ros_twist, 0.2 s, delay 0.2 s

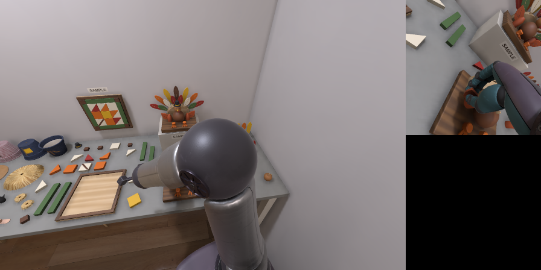R 463 157 86, 4 -18 -98, 98 -18 7, 1, tips 15 38 124, 24 54 125, 6 54 125, -10 42 56, -22 42 51. Base. Head -20 40. Camera 21 126 681, 72 -26 -64, -34 -94 0

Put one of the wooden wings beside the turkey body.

twist: {linear: {x: 0.004, y: -0.014, z: -0.005}, angular: {x: -0.02, y: -0.01, z: 0.00}}
gripper: {position: 0.000}
thumb: {thumb_x: 0.000, thumb_y: 0.000, thumb_z: 0.000}
index: {index_x: 0.000, index_y: 0.000, index_z: 0.000}
middle: {middle_x: 0.000, middle_y: 0.000, middle_z: 0.000}
ring: {ring_x: 0.000, ring_y: 0.000, ring_z: 0.000}
little: {little_x: 0.000, little_y: 0.000, little_z: 0.000}
cmd_vel: {linear: {x: 0.000, y: 0.000}, angular: {z: 0.00}}
head: {pan: 0.00, tilt: 0.00}
